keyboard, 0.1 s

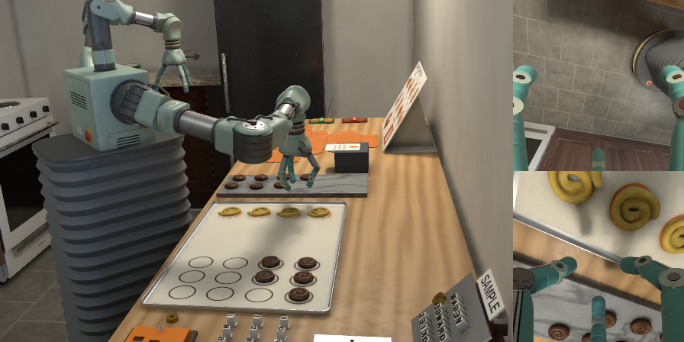R 76 584 1683, -1 100 0, -96 -1 28, 56, tips 0 -36 147, 31 18 146, -31 18 146. L -342 404 2405, 0 100 0, 53 0 -85, 142, tips 0 82 147, 71 -41 147, -71 -41 147. Base. Camera 651, -2 31 95, 100 7 0

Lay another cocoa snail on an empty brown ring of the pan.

R> d6 w29 x1
